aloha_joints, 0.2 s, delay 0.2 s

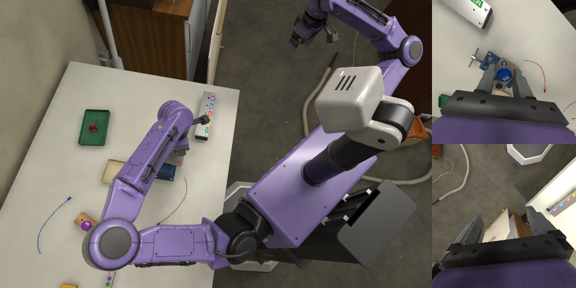R joints 155 77 58 118 -4 -146 101, 366 -337 269, 0 0 -100, 0 100 0, 94. L joints 135 50 56 125 -38 -92 155, 394 167 127, 0 0 -100, -89 45 0, 40. Torso joints 650. Base. Camera 110 334 949, 24 -30 -92, -66 -75 7
[2.354, 0.867, 0.975, 2.189, -0.668, -1.608, 2.701, 0.42, 2.711, 1.339, 1.009, 2.054, -0.072, -2.544, 1.755, 1.00, 0.650, 0.000, 0.000, 0.000]

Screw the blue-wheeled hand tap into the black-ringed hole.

[2.350, 0.867, 0.979, 2.188, -0.667, -1.610, 2.700, 0.25, 2.710, 1.339, 1.010, 2.054, -0.074, -2.542, 1.754, 1.00, 0.650, 0.000, 0.000, 0.000]
